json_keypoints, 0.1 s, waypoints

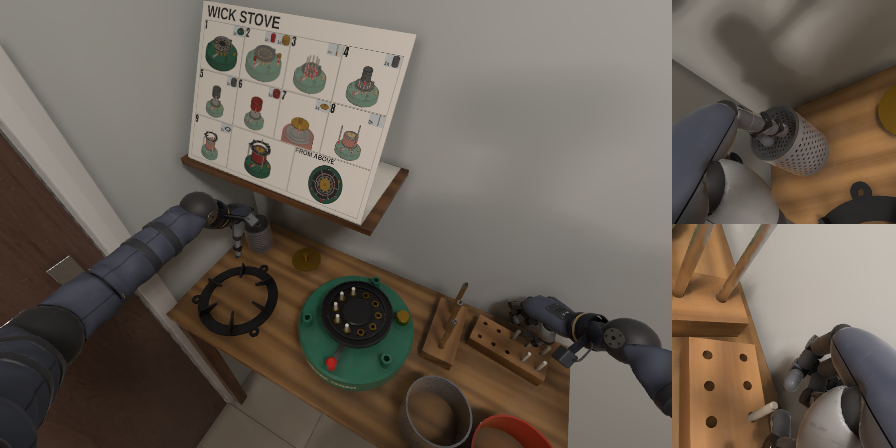R 533 -340 78, 8 5 -100, 85 51 10, 8, tips 17 30 107, 18 64 108, 7 43 74, -9 40 66, -21 39 59. L 644 347 132, 0 0 -100, -100 4 0, 94, tips 15 8 124, 24 -102 126, 6 -102 126, -10 -40 66, -22 -39 60. Base. Camera 129 14 770, 68 12 -72, 18 -98 0
{"right": {"points": [522.8, -345.9, 196.9, 521.0, -347.1, 76.1, 544.9, -332.7, 78.9], "thumb": [17.1, 30.5, 106.7], "index": [17.7, 63.6, 108.1], "middle": [6.6, 43.4, 73.7], "ring": [-9.5, 40.2, 65.9], "little": [-21.4, 39.2, 59.5]}, "left": {"points": [643.6, 347.3, 252.0, 586.6, 349.4, 131.9, 700.9, 344.8, 132.0], "thumb": [15.2, 7.8, 124.3], "index": [24.1, -101.5, 125.7], "middle": [5.9, -101.5, 125.5], "ring": [-9.9, -40.0, 66.1], "little": [-21.5, -39.0, 59.7]}, "base": [0.0, 0.0, 0.000]}

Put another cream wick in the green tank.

{"right": {"points": [522.9, -345.4, 185.3, 522.7, -345.9, 64.7, 543.1, -333.3, 67.0], "thumb": [17.6, 33.0, 105.7], "index": [18.2, 61.1, 107.1], "middle": [6.6, 43.5, 72.8], "ring": [-9.5, 40.2, 64.9], "little": [-21.3, 39.2, 58.5]}, "left": {"points": [643.0, 347.4, 251.4, 586.2, 349.5, 131.3, 700.2, 344.9, 131.5], "thumb": [15.3, 7.9, 124.8], "index": [23.7, -101.0, 125.5], "middle": [5.9, -102.2, 125.4], "ring": [-9.7, -40.2, 66.0], "little": [-21.3, -39.0, 59.7]}, "base": [0.0, 0.0, -0.001]}
